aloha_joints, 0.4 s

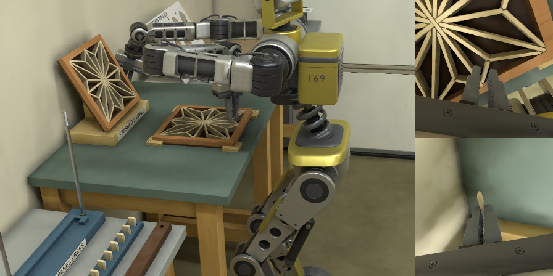R joints 80 27 -73 56 -111 75 108, 658 -215 66, 35 5 -93, -92 -16 -36, 5. L joints 96 0 -99 122 -90 79 -103, 215 -51 49, 0 0 -100, -70 -71 0, 13. Torso joints 373. Base. Camera -248 1648 815, 28 -86 -43, -96 -28 -6
[1.668, -0.007, -1.734, 2.122, -1.570, 1.378, -1.802, 0.12, 1.388, 0.472, -1.277, 0.984, -1.945, 1.308, 1.889, 0.04, 0.373, 0.000, 0.000, 0.000]

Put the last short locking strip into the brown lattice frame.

[1.731, 0.287, -1.682, 2.270, -1.492, 1.423, -1.803, 0.60, 1.321, 0.758, -1.274, 1.547, -1.801, 1.420, 1.601, 0.00, 0.373, 0.000, 0.000, 0.000]
